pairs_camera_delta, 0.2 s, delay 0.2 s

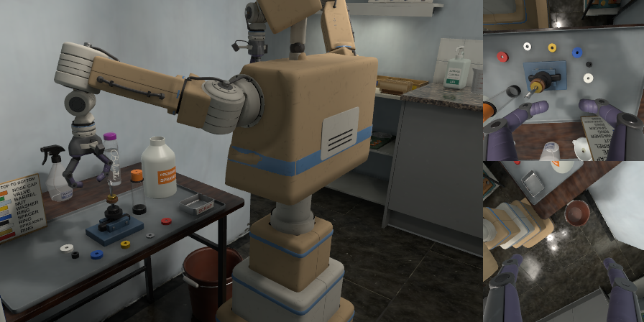R 49 -281 1438, -2 94 35, -21 -35 91, 126, tips 0 -74 146, 0 74 147. L -422 66 1120, -3 93 36, -65 26 -72, 42, tips 0 30 130, 0 -29 130. Base. Camera 645, 2 -94 -35

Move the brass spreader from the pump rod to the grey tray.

R: position x=+0 y=+0 z=+1 rotation rx=+0.0 ry=+0.0 rz=+0.1 index index_x=+0 index_y=+0 index_z=+0 | L: position x=+42 y=-19 z=+36 rotation rx=+0.0 ry=+0.2 rz=-0.5 grip=+1 thumb thumb_x=+0 thumb_y=+0 thumb_z=+0 index index_x=+0 index_y=+0 index_z=+0 | base forward=+0 left=+0 turn_left=+0.0
